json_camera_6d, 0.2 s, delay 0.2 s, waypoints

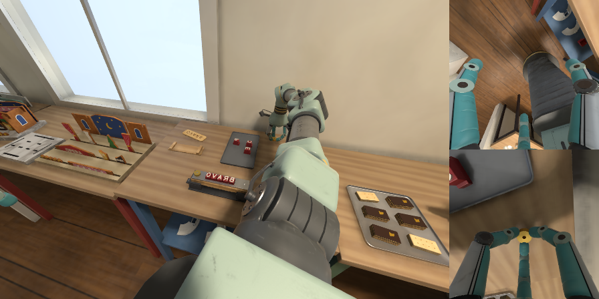R 263 -63 882, 0 77 64, 90 -28 33, 21, tips 0 -18 146, 16 9 146, -16 10 146. L -394 128 214, 0 77 63, 46 -56 68, 142, tips 0 82 147, 71 -41 147, -71 -41 147. Base. Head -62 39. Camera 553, 0 -77 -64
{"right": {"position": [0.263, -0.063, 0.882], "rotation": [-0.439, -0.577, 0.689, 0.899, -0.284, 0.334], "gripper": 0.021, "thumb": [0.000, -0.018, 0.146], "index": [0.016, 0.009, 0.146], "middle": [-0.016, 0.010, 0.146]}, "left": {"position": [-0.394, 0.128, 0.214], "rotation": [-0.886, -0.295, 0.359, 0.465, -0.562, 0.684], "gripper": 0.142, "thumb": [0.000, 0.082, 0.147], "index": [0.071, -0.041, 0.147], "middle": [-0.071, -0.041, 0.147]}, "base": [0.000, 0.000, 0.000], "head": [-1.087, 0.686]}

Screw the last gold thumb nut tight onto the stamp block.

{"right": {"position": [0.223, -0.038, 0.809], "rotation": [-0.485, -0.554, 0.676, 0.874, -0.310, 0.373], "gripper": 0.006, "thumb": [0.000, -0.010, 0.142], "index": [0.006, 0.003, 0.141], "middle": [-0.006, 0.004, 0.141]}, "left": {"position": [-0.394, 0.128, 0.214], "rotation": [-0.885, -0.296, 0.358, 0.465, -0.563, 0.683], "gripper": 0.142, "thumb": [0.000, 0.082, 0.147], "index": [0.071, -0.041, 0.147], "middle": [-0.071, -0.041, 0.147]}, "base": [0.000, 0.000, 0.001], "head": [-1.075, 0.684]}
